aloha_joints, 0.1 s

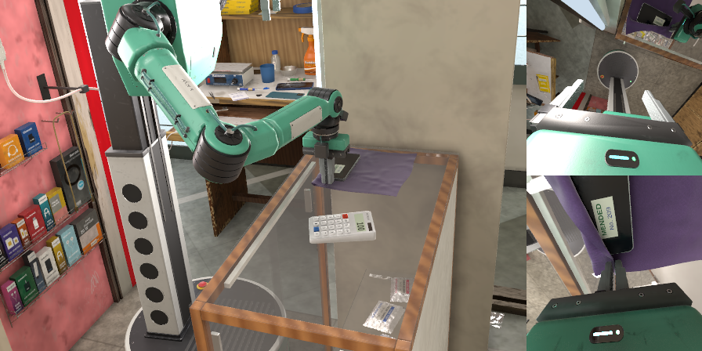R joints 54 38 -78 109 -120 89 -12, 492 -148 18, 0 -1 -100, 99 -17 0, 6. L joints 152 33 -116 136 -43 68 -99, 314 108 402, 0 0 -100, 0 -100 0, 110. Torso joints 800. Camera 737 -1500 723, -27 86 -44, 96 25 -10
[2.646, 0.570, -2.017, 2.365, -0.755, 1.189, -1.723, 1.00, 0.940, 0.669, -1.355, 1.909, -2.096, 1.558, -0.208, 0.05, 0.800]

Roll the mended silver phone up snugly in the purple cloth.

[2.646, 0.570, -2.017, 2.366, -0.754, 1.189, -1.723, 1.00, 0.940, 0.669, -1.354, 1.910, -2.096, 1.558, -0.208, 0.13, 0.800]
